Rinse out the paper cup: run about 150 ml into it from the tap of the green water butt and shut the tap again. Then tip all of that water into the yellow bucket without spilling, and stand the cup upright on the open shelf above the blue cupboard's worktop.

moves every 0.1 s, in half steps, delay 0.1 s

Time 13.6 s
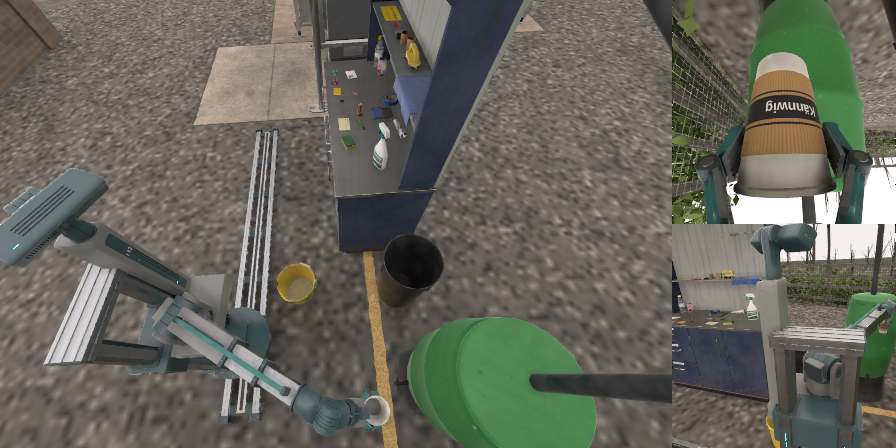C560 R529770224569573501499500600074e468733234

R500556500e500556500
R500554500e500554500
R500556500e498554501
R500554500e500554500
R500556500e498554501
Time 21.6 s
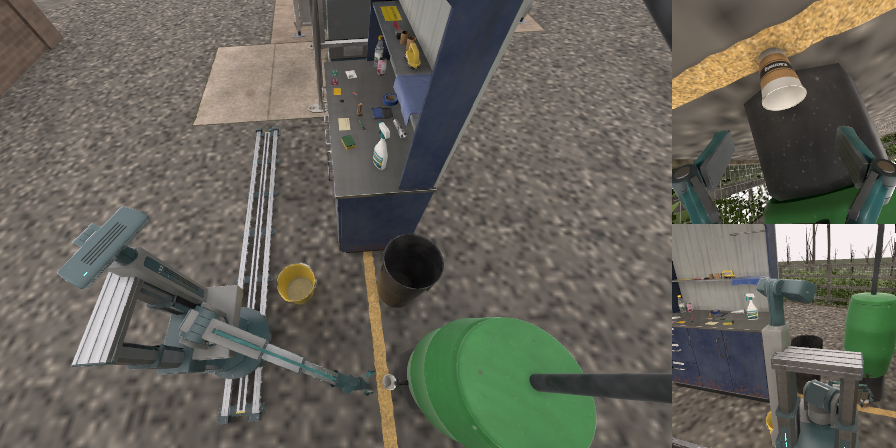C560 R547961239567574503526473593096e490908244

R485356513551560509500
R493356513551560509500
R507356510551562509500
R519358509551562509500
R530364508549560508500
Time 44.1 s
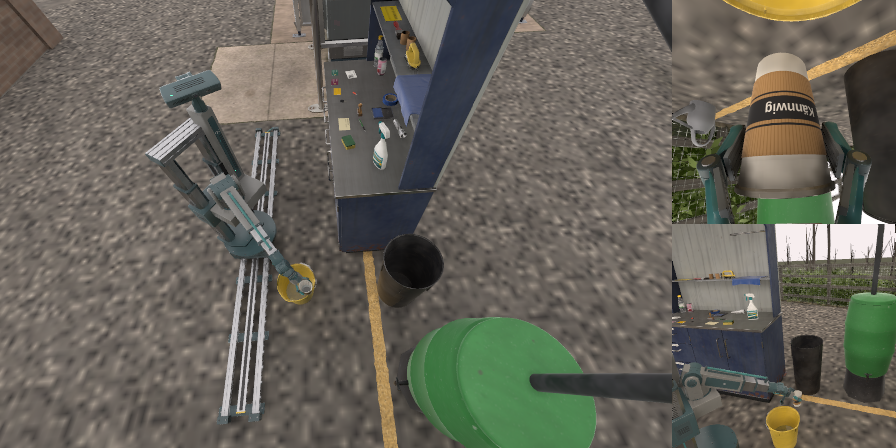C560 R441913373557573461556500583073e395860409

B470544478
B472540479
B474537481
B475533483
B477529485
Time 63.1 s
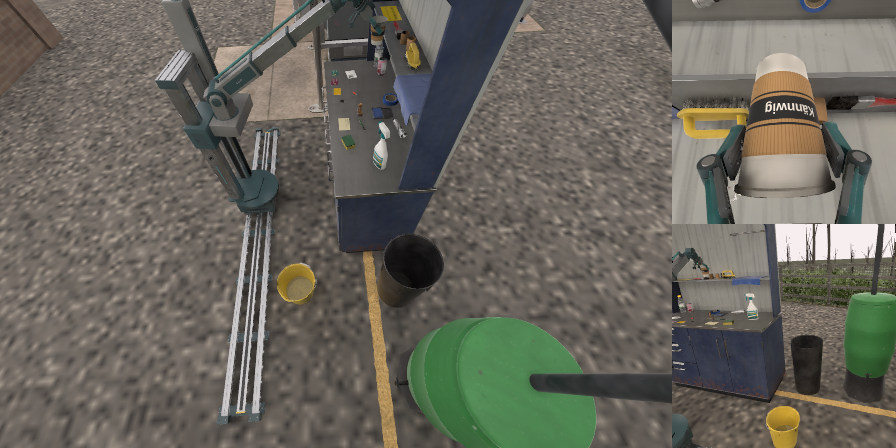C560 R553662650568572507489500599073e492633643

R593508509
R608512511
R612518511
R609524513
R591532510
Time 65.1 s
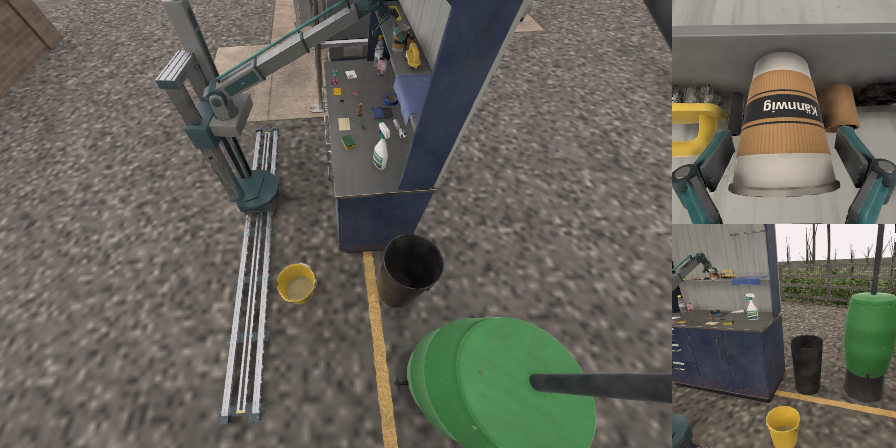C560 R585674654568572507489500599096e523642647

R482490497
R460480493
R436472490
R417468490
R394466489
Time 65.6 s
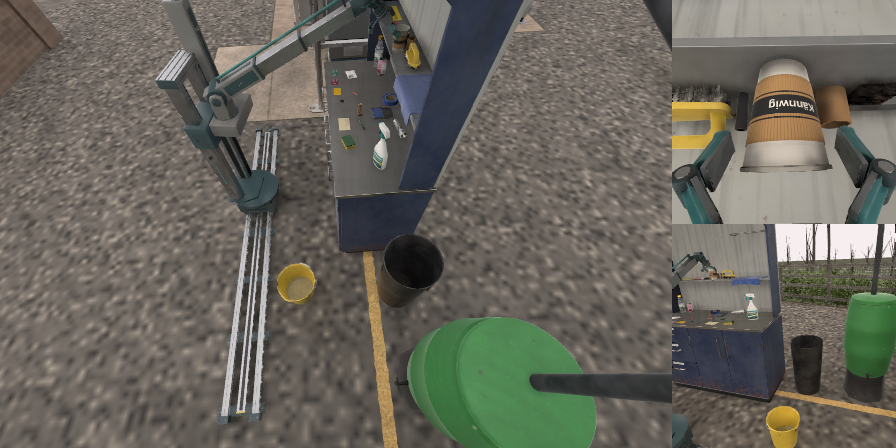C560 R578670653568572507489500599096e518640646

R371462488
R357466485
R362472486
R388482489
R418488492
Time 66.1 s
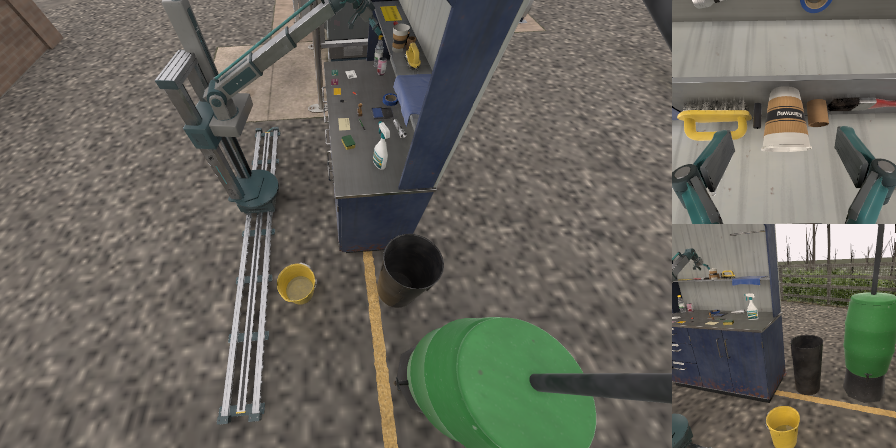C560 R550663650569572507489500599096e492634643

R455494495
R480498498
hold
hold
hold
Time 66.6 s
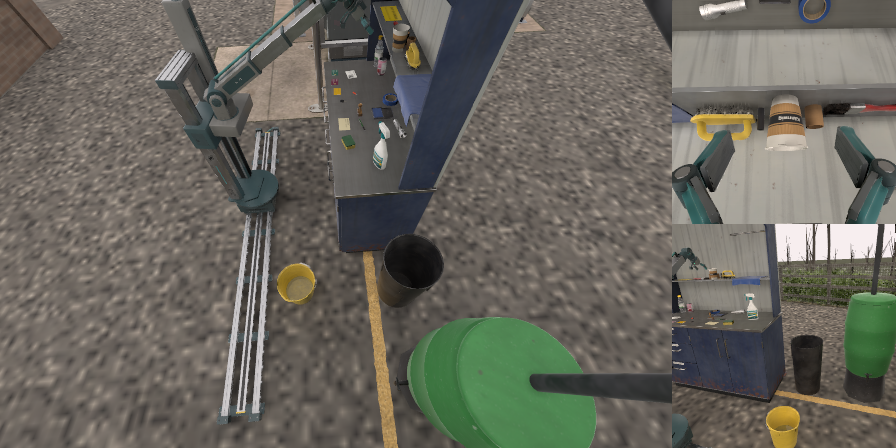C560 R542662649569572507489500599096e481633642

hold
hold
hold
hold
hold
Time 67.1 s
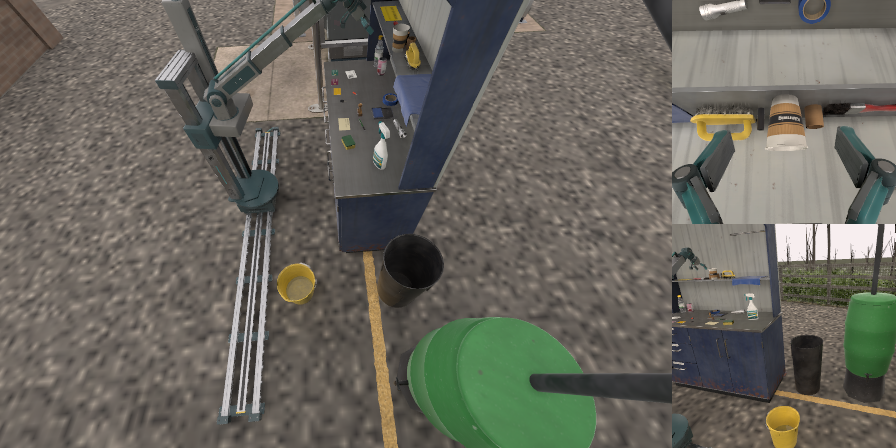C560 R542662649568573507489500599096e481633642

hold
hold
hold
hold
hold
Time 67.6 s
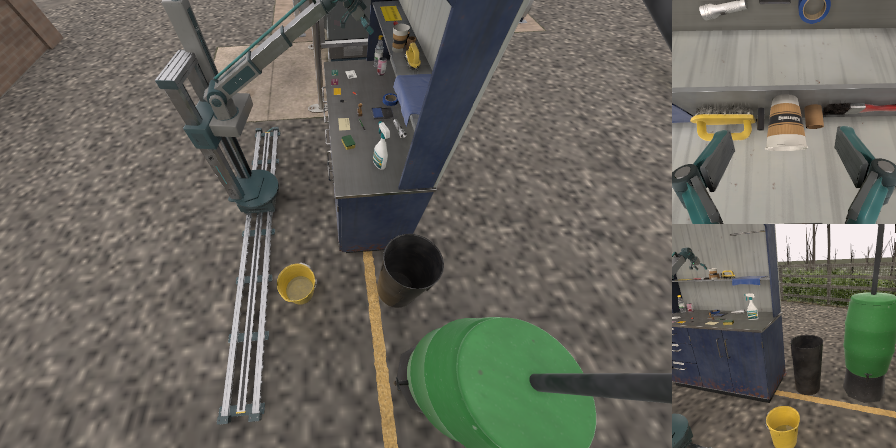C560 R542662649568573507489500599096e481633642

hold
hold
hold
hold
hold
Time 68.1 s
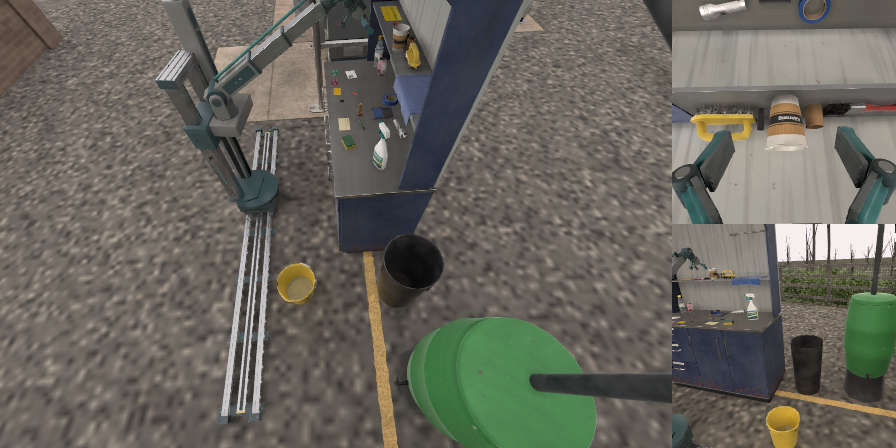C560 R542662649568573507489500599096e481633642

done
